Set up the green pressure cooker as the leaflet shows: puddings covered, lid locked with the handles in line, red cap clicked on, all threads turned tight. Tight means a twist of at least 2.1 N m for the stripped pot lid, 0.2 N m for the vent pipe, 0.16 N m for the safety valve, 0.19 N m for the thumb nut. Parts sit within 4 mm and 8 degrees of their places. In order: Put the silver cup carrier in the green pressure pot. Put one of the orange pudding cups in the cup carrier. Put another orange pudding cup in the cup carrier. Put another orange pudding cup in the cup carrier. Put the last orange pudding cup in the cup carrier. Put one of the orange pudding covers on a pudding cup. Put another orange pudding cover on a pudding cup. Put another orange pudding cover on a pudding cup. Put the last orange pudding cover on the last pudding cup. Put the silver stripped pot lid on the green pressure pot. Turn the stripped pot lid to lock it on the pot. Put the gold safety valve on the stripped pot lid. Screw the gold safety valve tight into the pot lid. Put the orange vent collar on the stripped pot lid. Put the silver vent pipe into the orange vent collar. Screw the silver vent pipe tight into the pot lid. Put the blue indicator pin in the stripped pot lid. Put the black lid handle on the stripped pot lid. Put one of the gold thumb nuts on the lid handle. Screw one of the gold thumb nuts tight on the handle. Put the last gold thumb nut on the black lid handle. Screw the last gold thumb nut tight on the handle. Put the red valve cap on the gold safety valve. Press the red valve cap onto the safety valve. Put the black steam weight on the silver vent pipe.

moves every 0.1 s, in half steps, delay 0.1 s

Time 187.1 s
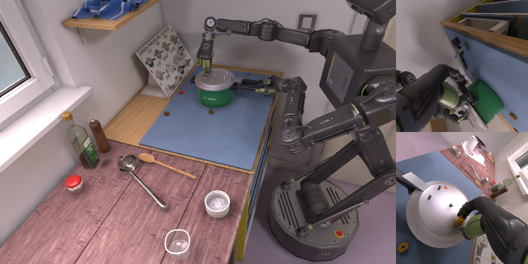C542 R501677563499600501463500407020t515529624i523564625m506565625r490540566l479539560e579639581 L562692530409530528463473411023t515472624i524435625m506433625r490457556l478458551e577679425

R504496497497576501500t503525491l501501497
R502496496498584499500i499488497m500487495r500500497l501501497
R502496496500586500500t503522492i499488496r500500497
R502496496500586500500t503521492l500500498e527484522
R502496496500586500500t502520493i498491497m500489496r500500497l500500498
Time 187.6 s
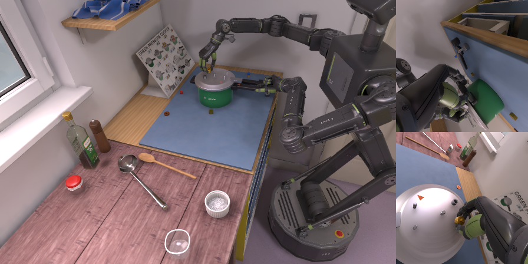C542 R501677563500600501413500451016t515532624i524563625m506564625r490540561l479540555e594639595 L562692530409530528463473411023t515472624i524435625m506433625r490457556l478458551e577679425

R502496496500588500500t502517495i498493498m500491497l500500498
R503496499500592500500t502515495r500501497l500501498
R503496499500598500500t502514495i498494498m499492496l500501498
R503496499500606500500t502513496i499494498m499492497
R502496501500612500500r499501499l500501499
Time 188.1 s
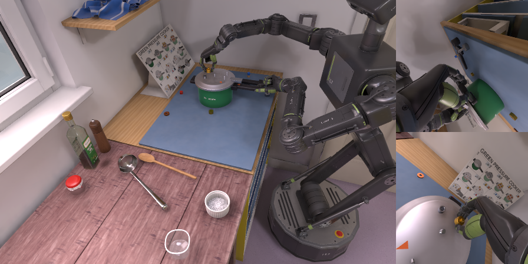C542 R501677563500600500409500542017t515531624i524563625m506564625r490541557l479541552e591636593 L562692530409530528463473411023t515472624i524435625m506433625r490457556l478458551e577679425

R502496501500614500500t502515495i499493498l500501499
R503496499502608501500t502517495r500501499e437496424
R504496500502568501500r500501499
hold
R504496500500504500500t501510497i499496499m500495498r500501499
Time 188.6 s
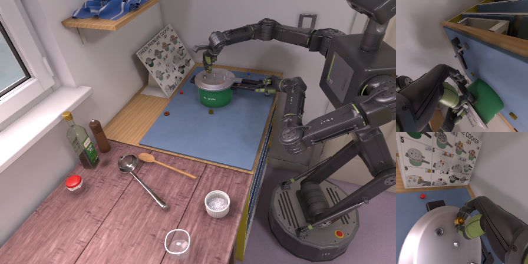C542 R501677563500600500469500595017t515531624i524563625m506563625r490542556l478542551e576635577 L562692530409530528463473411023t515472624i524435625m506433625r490457556l478458551e577679425

Rt502512497i499495499
Rt501513496m500494498
Rt501511497m500495498
R504496500500498500500t500504499i500499499m500498499
R504496500500496500500t500499500i500501500m500501500
R503496499500494500500t500497500i500504500m500504500
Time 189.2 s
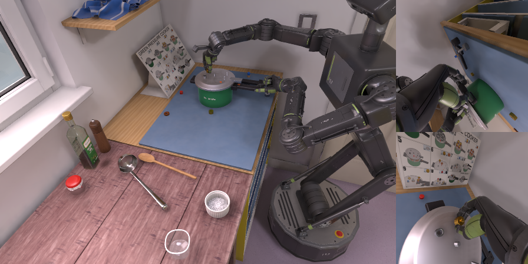C542 R501677563500600500471500596018t515530624i524563625m506563625r490543556l478542551e576635577 L562692530409530528463473411023t515472624i524435625m506433625r490457556l478458551e577679425

R503496499500486500500t500496500i500505500m500505500
R503498499500448500500
R504498497500408500500t500498500i500502500
R504498497500388500500t500498500m500501500r500499502l500499501e565502568
R503496495500386500500m500501500
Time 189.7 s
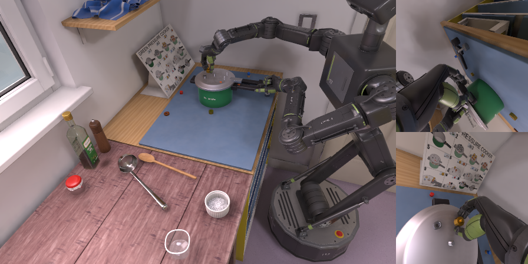C542 R501677564500600500437500578028t515526624i524569625m506568625r490543556l478542551e583636585 L562692530409530528463473411023t515472624i524435625m506433625r490457556l478458551e577679425

R503496495499392502500i500501500r500498506l501498505
R503496495497402501500r500499504l500499504
R502496496497408501500m501501500l500499503
R502496496499412502500r500500502l501498503
R502496496499414502500l501499503
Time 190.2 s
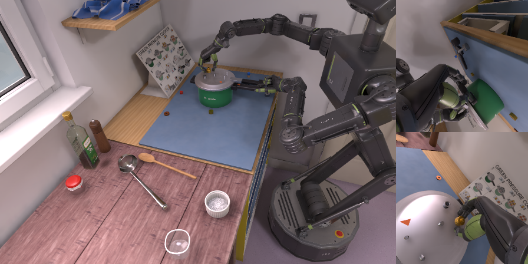C542 R501677563501600500400501500030t515524624i524569625m506569625r490541561l478540555e595638596 L562692530409530528463473411023t515472624i524435625m506433625r490457556l478458551e577679425

R502496496499414502500r500500502
R504496497500412500500r500500502e460502469
R504496497500414500500l500500502
R504494497501422503500r500500502
R504498496501430503500
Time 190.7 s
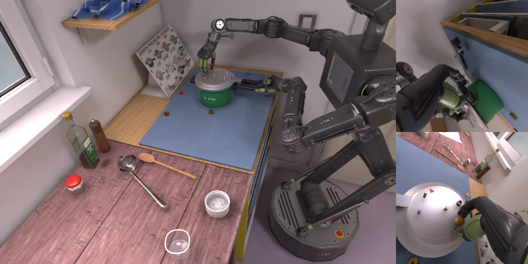C542 R501677563500600500438500422030t515524624i524570625m507570625r490541564l479539559e587640590 L562692530409530528463473411023t515472624i524435625m506433625r490457556l478458551e577679425

R504498497500436500500r500500502
R504496497500454500500
R504496496502480501500
R505496498502496501500
R506496501
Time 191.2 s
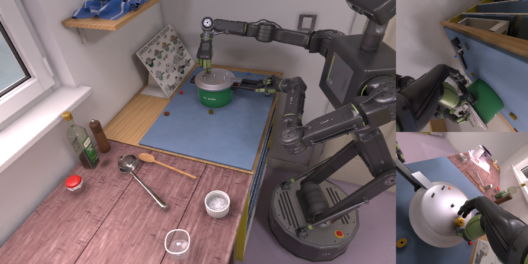C542 R501677563499600499480499402030t515524624i524570625m507570625r490541566l479539560e575638576 L562692530409530528463473411023t515472624i524435625m506433625r490457556l478458551e577679425

Rt500501500m500499500
R504498497t500504500i499496500m500496500
R504498497500502500500
R504498497500504500500t500504500m500496500
R504496497500506500500t500499500i500496500m500496500
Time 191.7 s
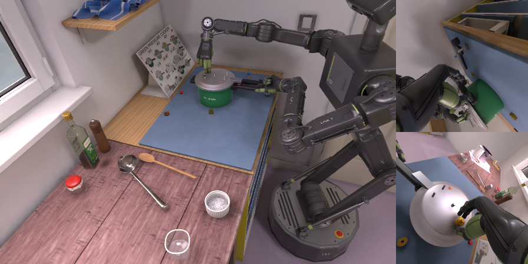C542 R501677563499600499480499402025t515527624i524567625m507567625r490541566l479539560e575638576 L562692530409530528463473411023t515472624i524435625m506433625r490457556l478458551e577679425

R504496497502524501500m500496500
R504498496502550501500t500501500i500501500m500501500
R505498498500564500500t500511498i500498499m500497499r500500499l500500499e559510565
R505496498500572500500t501521494i499493498m499492497r500500497l501500497
R504496497500580500500t503529489i498487496m499486494
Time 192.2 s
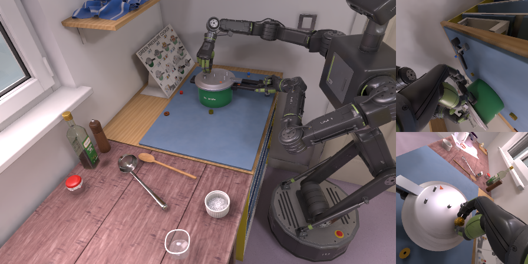C542 R501677563499600500450500413021t515528624i523564625m507565625r490541566l479539560e584640587 L562692530409530528463473411023t515472624i524435625m506433625r490457556l478458551e577679425

R504496497499586502500t504525490i498488496m499487494r500500497l501501497
R502496496499588502500t503523492r500500497l501500497
R502496496497586501500t503521493i498490497m500488496
R502496496498586499500t503520493m500489496r499500497l500500498
R504496497500590500500t503519494i499491498m500490496r499500497l500500498
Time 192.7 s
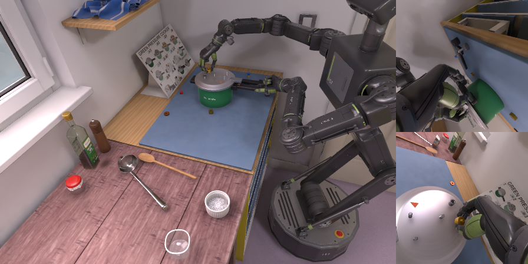C542 R501677563499600500403499475017t515531624i523563624m506563625r491541561l480539555e595638596 L562692530409530528463473411023t515472624i524435625m506433625r490457556l478458551e577679425

R503496499500594500500t502517495i499492498m500491496l500500498
R503496499500602500500t502515496i499493498m500492497r500501497l500501498
R503496499501610498500t502513496e441490448
R503496499501614498500t501512496i499494498m499494497
R503496499500616500500t501511497i499495499m499494498r500501499l500501499
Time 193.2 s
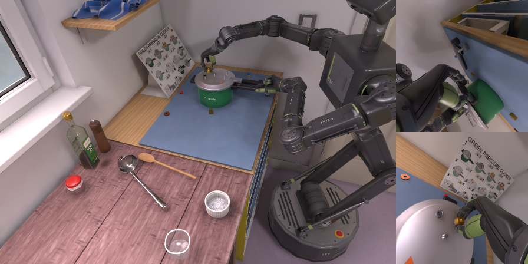C542 R501677563500600500421500562017t516531624i524563625m507563625r490541557l479540552e586637589 L562692530409530528463473411023t515472624i524435625m506433625r490457556l478458551e577679425

R505496498502586501500t501510497i499496499m500495498e448496434
R505496498502538501500t502512497i499495499r500501499l500501499
Rr500501499
Rm500494498l500501500
Rt501511497
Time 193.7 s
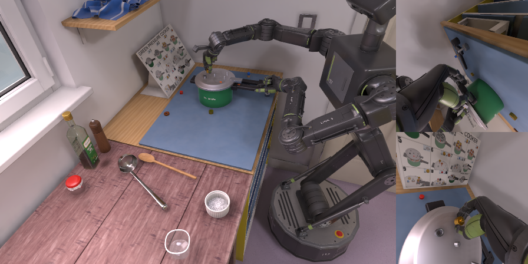C542 R501677563499600500471500596018t516530624i524563625m507563625r490542556l478541551e576636577 L562692530409530528463473411023t515472624i524435625m506433625r490457556l478458551e577679425

R503496499t500505499i499498499m500497499
R503496499501498498500t500499500i500501500m500501500l500499500
R503496499500496500500t500498500i500503500m500503500
R504496497500494500500t500496500i500505500m500505500
R504496497500466500500t500495500i500506500m500506500r500498502l501499502
R501498498500420500500t499496500i500504500r500499504l501499503
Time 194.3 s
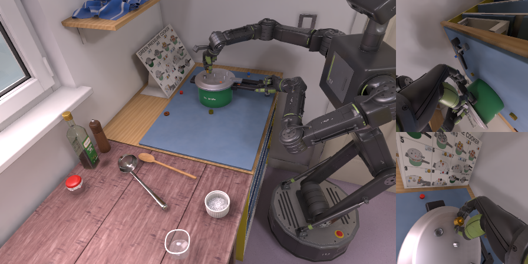C542 R501677564500600500469500595022t516528625i524565625m507565625r490543556l478541551e576635577 L562692530409530528463473411023t515472624i524435625m506433625r490457556l478458551e577679425

R503498499498392499500r500497505 Lt498490498m500509497
R505496498498386499500r500499506l501499505e567504567 Le498498499
R504496496499390502500
R501496494499396502500r500501503l500499504
R501496494499404502500r500500502
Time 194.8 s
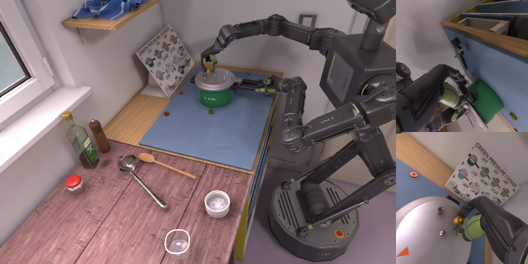C542 R501677564501600501405500533031t515523624i524570625m507570625r490540563l479539557e591637593 L562692531409530528463473411024t514473624i524435625m506433625r490457556l478458551e577679425

R502496496499410502500r500500502l500500502
R503498499499414502500
R501496498497414501500
R502496496500412500500
R502496496499412502500e449502459
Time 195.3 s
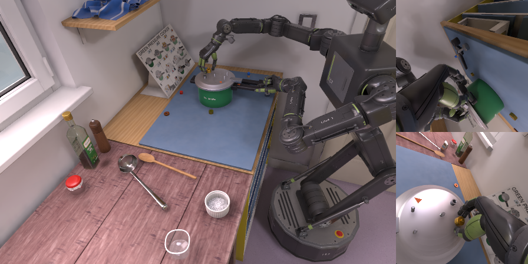C542 R501677564500600500413500450032t515523624i524570625m507570625r490540566l479539559e593640594 L562692530409530528463473411024t514473624i524435625m506433625r490457556l478458551e577679425

R504498496499420502500
R504496496501430503500
R504496497502434501500
R503496499502446501500
R504496497500470500500
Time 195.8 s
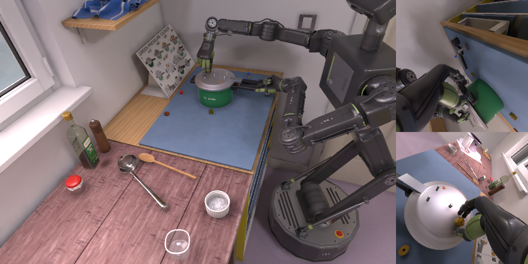C542 R501677563499600499463499407032t515523624i524570625m507570625r490540566l479539559e579639581 L562692530409530528463473411024t514473624i524435625m506433625r490457556l478458551e577679425

hold
hold
hold
hold
R504496496502502501500t500505500i500495500m500495500
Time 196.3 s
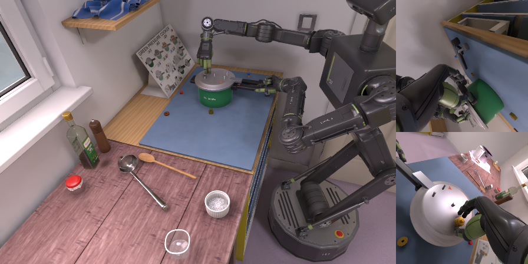C542 R501677563499600499481499402032t515523624i524570625m507570625r490540566l479539559e575638575 L562692530409530528463473411024t514473624i524435625m506433625r490457556l478458551e577679425

R506496496502504501500
R507498499500506500500t500505500i500495500m500495500
R504498500500510500500t500505500i500496500m500496500
R504498497500532500500t500507498i499497499m500497499
R504498497500556500500t502517495i498493498m499492497r500500497l500501498e554512562 Lt499489497
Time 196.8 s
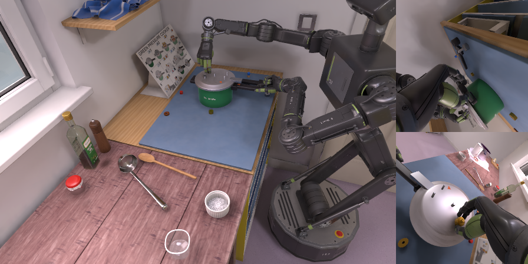C542 R501677564499600500477499403021t515528625i524564625m507565625r490540566l479539559e577638578 L562692530409530528463473411024t514473624i524435625m506433625r490457556l478458551e577679425

R504496497500568500500t503523492i498490497m499489495l501500497
R504496497500576500500t503520493i499491497r500500497l501500497
R502496496499584502500t502519494i499490497r500500497l501501498
R502496496499588502500t501517494i499491497r500500497l501500498
R504496497500586500500i499492498r500500497l500500498
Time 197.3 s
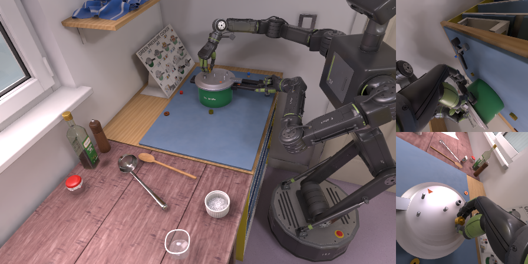C542 R501677564499600501422500437017t515531624i524562625m506564625r490540562l479540556e592640593 L562692530409530528463473411023t515472624i524435625m506433625r490457556l478458551e577679425

R503496499500586500500t501516495m500491497r500500497l500500498e511486510
R501496498500588500500t501514496i498493498l500500498
R503496499500592500500r500501498l500501498
R503496499500598500500t501513496i499494498m499492497r499501498l500501498
R502498501500606500500t501512496
